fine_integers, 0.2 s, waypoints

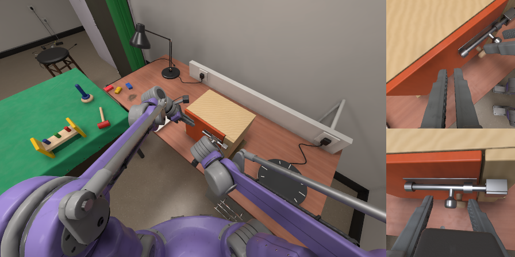R 365 -113 197, 53 -25 -81, -69 -69 -24, 50. L 452 -25 251, 10 -58 -81, -99 -17 0, 9. Camera 29 -4 819, 57 -4 -82, -6 -100 0
36542,-11315,19713,27104,-12425,9734,5003,45230,-2474,25117,20381,-17143,6556,912

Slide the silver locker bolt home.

34684,-11193,21943,27102,-12427,9727,8000,45006,-826,26732,20377,-17136,6559,4195
